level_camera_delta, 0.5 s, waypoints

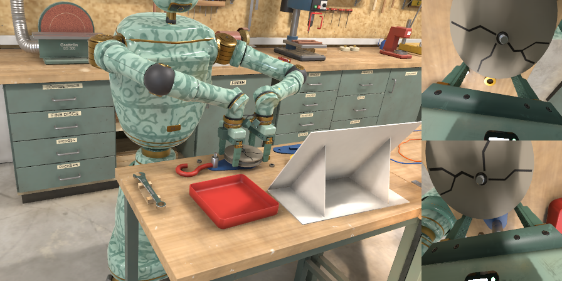R 112 589 1228, -1 100 -1, 46 0 -89, 89. L 225 589 1284, 1 100 1, -43 -1 90, 88. Base. Camera 622, 3 40 92, 100 -8 0

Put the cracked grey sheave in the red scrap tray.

R493437480500503498499 L479438476499499502498 B499500500
